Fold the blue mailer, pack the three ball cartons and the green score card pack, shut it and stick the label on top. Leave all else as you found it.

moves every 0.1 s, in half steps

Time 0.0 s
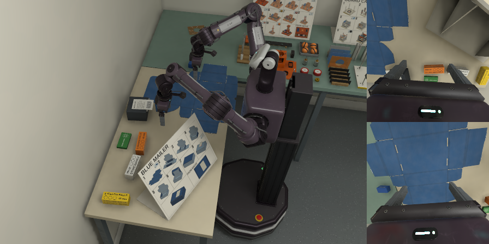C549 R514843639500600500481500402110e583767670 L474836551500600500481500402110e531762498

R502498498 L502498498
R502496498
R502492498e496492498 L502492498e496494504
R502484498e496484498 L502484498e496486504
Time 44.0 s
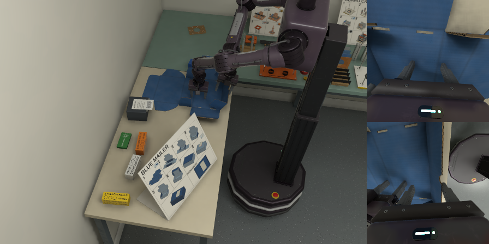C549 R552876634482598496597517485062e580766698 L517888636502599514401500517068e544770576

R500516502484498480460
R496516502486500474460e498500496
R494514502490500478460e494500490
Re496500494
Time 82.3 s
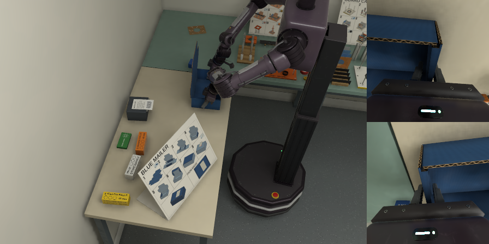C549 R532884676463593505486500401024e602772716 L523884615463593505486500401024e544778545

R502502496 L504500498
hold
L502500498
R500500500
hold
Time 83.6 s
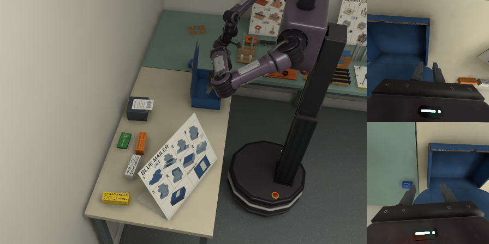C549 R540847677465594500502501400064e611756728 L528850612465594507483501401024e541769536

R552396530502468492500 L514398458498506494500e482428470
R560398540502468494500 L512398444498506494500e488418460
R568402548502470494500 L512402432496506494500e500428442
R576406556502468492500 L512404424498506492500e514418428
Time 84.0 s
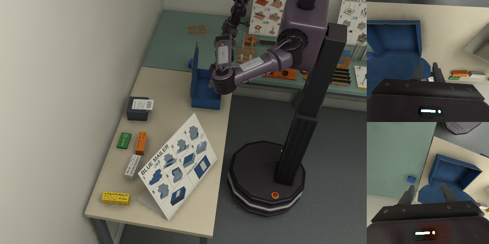C549 R553825687470595494525502403068e629744735 L531828599470595507478500402024e539753526

R582408566500468492500 L510406412498506492500e530404416
R588412574500470492500e564482502 L508410402496506494500e550398406
R592422578502470494500 L508416400498506494500e572408400
R594432578500472496500 L508424402498504494500e586430406
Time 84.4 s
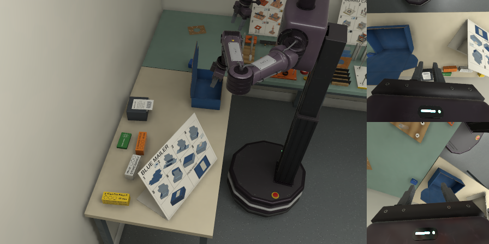C549 R572807704477597489547501412068e655738734 L532808578474596507474500404024e550732504

R580446566500478496500e580500476 L508442416498504494500e580460426
R552466544500484496500e542506486 L506464444e556484454
R524484526e516500494 L500482470500502496500e530496480
R508496512 L496494488e512494494
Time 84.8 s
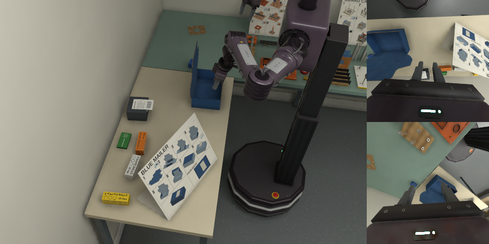C549 R582801712479597487555500417068e668738730 L533801568476597508472501404024e564727492

Le502496500
hold
L506498498
hold
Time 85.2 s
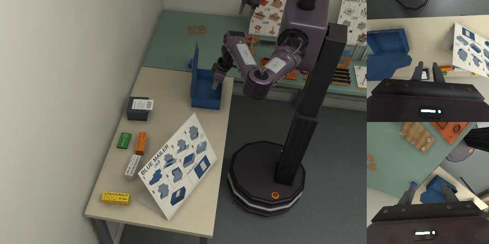C549 R582800712480597487555500417068e669738730 L533801568477597507472501404024e564727492

hold
R504498498 L502498498
L502498498
R502498498500498500500 L502498498
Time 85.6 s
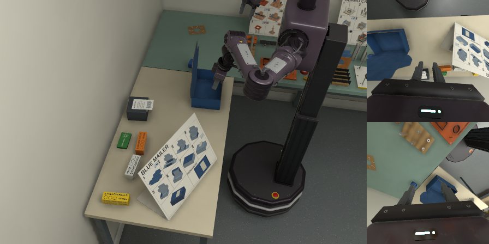C549 R583800712480597487555500417068e669738729 L533801568477597507472501404024e564727492

hold
hold
hold
B503503503
B508508510
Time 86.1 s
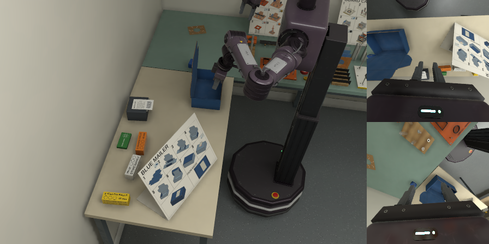C549 R582800712480597486556500417068e668738729 L533800567477597507472500404024e564727491

R498500496 B514514518
B519519525
B524525531
B529530537
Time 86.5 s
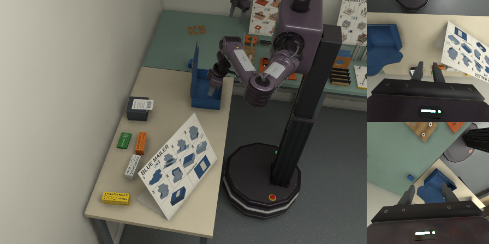C549 R564801702481597485562500422068e648738726 L526801554476597505479500402024e563727480

B533535542
B536539547
B539543552
B542546556
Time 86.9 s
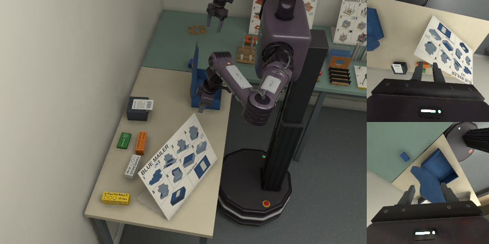C549 R535801681483597482571500430068e611738713 L515801530476597502491500400024e561727458

B544548558
B545550561
B546551562
B547551562
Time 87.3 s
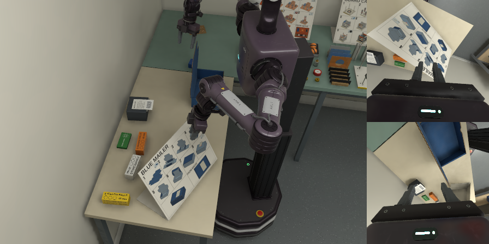C549 R493801639487597479584500446068e566738689 L505801487476597497512500401024e565727429

B546550561
B545549560
B544548558
B542545555
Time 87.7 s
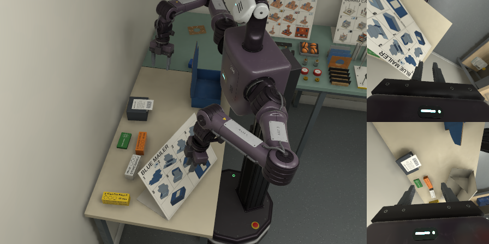C549 R464800595491597477593500463068e526738657 L504801447477597493531501405024e573727402

R504498498 B538542551
B535538547
B532534542
B528529536
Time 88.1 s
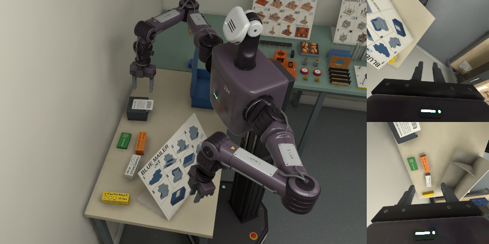C549 R447800555495597477597500477068e499738627 L508801416478597490544501410024e583727382

B523524530
B518519524
B513513516
B507507509
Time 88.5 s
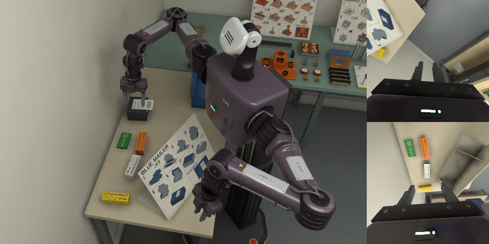C549 R441800534496597476599500484068e487738610 L512801400479597488551501414024e589727372

hold
hold
hold
hold
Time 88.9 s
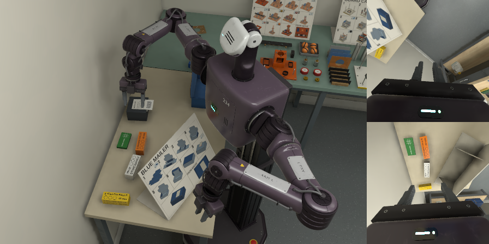C549 R441800534496597476599500485068e486738609 L513800400479597488551500414024e590727371

hold
hold
hold
hold
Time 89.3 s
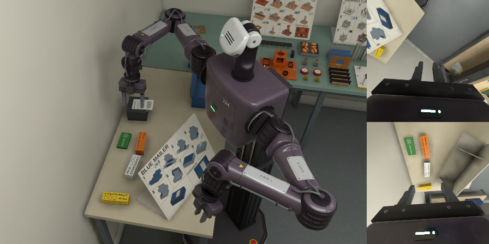C549 R440800534497597476599500485068e486738609 L512801399479597488551501414024e590727371

hold
hold
R504494522e518490506
R504492542e534486514
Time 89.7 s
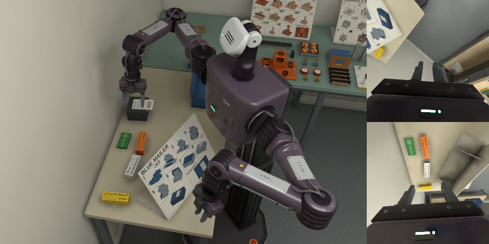C549 R440800536496597476599500485068e488737610 L513801400479597488551501414024e590727371

R504500540e532486512
R504514528500498500500e520482506
R504536520e514480504
R500558516e510482504
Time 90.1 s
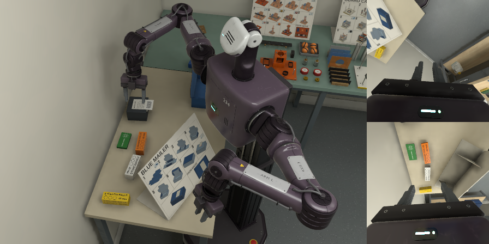C549 R441804543497597476599500486068e494733612 L513800400479597488551501414024e590727371

R502582514500498500500
R502602510
R502628508
R504650506500498502500
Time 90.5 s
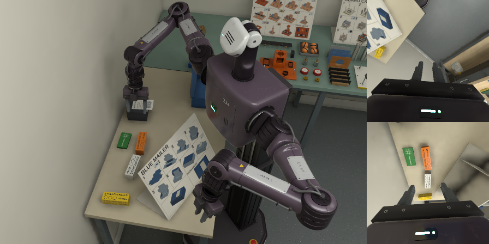C549 R440827545498597476599499487068e491732611 L513801399479597488551501414024e590727371

R504662504
R502660502
R502624502
R504578500
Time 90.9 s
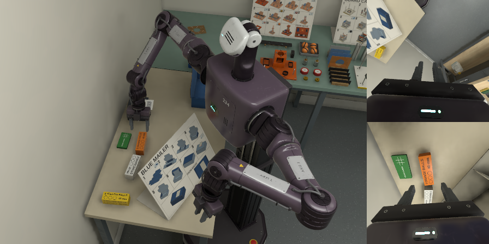C549 R440860546498597476599499488068e477740604 L512801400479597488551500414024e590727371

R504536498
hold
R502498500
R502498500
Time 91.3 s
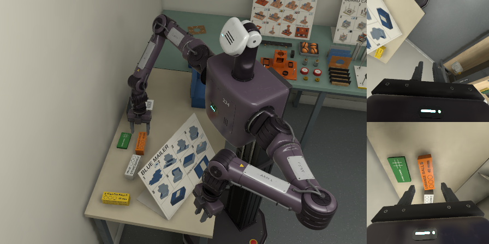C549 R441865546497597476599500488068e475742603 L513801400479597488551501414024e590727371

hold
hold
R500498498
R498498496
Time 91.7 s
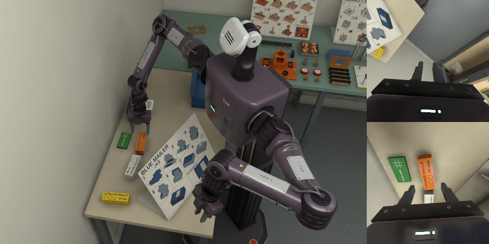C549 R440865546497597476599500488068e475742603 L512801400479597488551501414024e590727371

hold
hold
hold
R502516500500496500500
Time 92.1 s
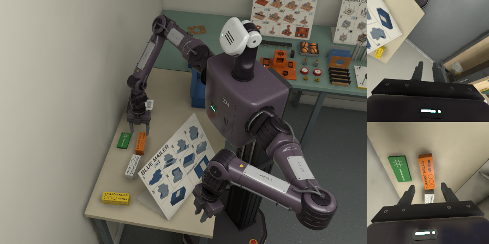C549 R440865545497597476599500488068e475743603 L513801400479597488551501414024e590727371

R502536500500494500500
R504556500500492500500
R504568500500492502500
R502566500e470538468
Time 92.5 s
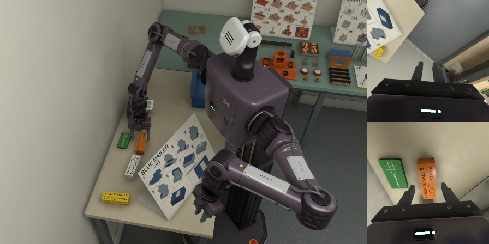C549 R440879545498597476600500494068e470749598 L512801400479597488551501414024e590727371

R502556500500498500500e474532470
R502538500
R504524500500500500472
R502510500
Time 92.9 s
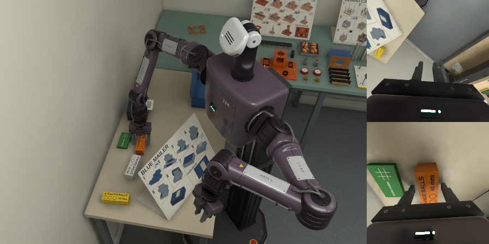C549 R440887545499597476600500494068e466754593 L513801400479597488551501414024e590727371

R502504500
hold
hold
hold
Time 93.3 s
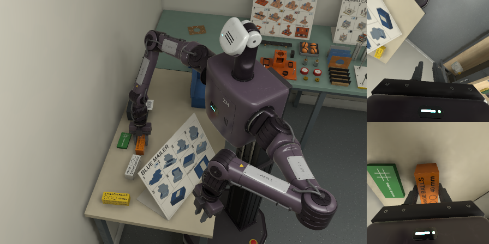C549 R440887545499597476600500494042e466755593 L513801400479597488551501414024e590727371

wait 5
R504498502
hold
hold
hold
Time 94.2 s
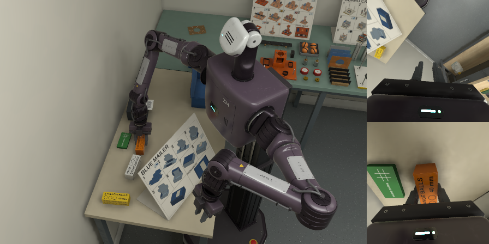C549 R440887545499597476600500494041e466755593 L513801400479597488551501414024e590727371

R502470500500500500497
R502440500500502500500
R506426502500508500500
R514424506500518500500
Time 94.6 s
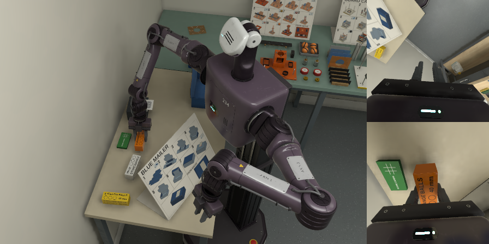C549 R441877545498597476600500491041e470748598 L512801400479597488551500414024e590727371

R536436514500532500500
R564454524500544500500
R594464536500548500500
R618468546500548500500
